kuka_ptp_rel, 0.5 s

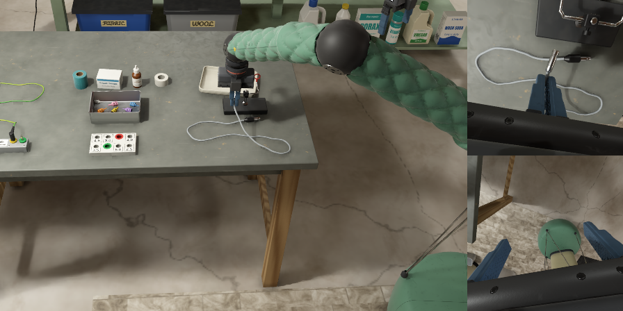R joints 102 27 -82 111 -75 98 -94, 641 32 304, 0 0 -100, 0 -100 0, 110. L joints -46 138 15 89 129 -55 154, 818 535 104, 0 0 -100, -63 -78 0, 4. Torso joints 575. Camera -222 1459 1266, 52 -47 -71, -63 -78 6

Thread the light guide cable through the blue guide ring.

R: PTP_REL {A1 -0.04, A2 -0.06, A3 -0.05, A4 0.13, A5 -0.09, A6 -0.06, A7 0.16}
L: PTP_REL {A1 -6.63, A2 3.56, A3 6.92, A4 -7.04, A5 0.83, A6 -2.46, A7 5.80}
L: GRIP(0.5)
SET_torso({t1 1.6})
